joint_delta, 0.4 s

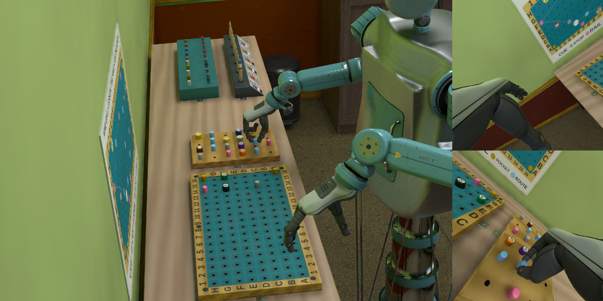R joints -34 38 28 102 40 -41 10, 296 -547 52, 6 -2 -100, 94 -34 6, 3, tips 15 33 124, 16 58 125, 6 44 72. L joints 88 84 -80 129 66 -69 50, 416 344 328, 0 0 -100, -100 0 0, 96, tips 15 12 123, 21 -106 124, 4 -106 125. Torso joints 439. Base. Camera 815 1382 1189, -18 -84 -51, -97 25 -6

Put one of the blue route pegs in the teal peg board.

R493475514611441416562497t501509498i501493498m500500495 L500500500500500500500500 B500500500
